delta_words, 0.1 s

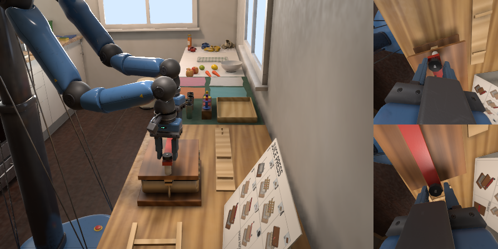R -76 517 954, 0 100 0, 98 0 -20, 41. L -67 516 1197, 0 100 0, 87 0 -49, 41. Base. Camera 709, -1 40 92, 100 3 0

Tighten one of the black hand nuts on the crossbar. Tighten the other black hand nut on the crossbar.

R near 1 ccw 26 L right 0 ccw 25 B500500500
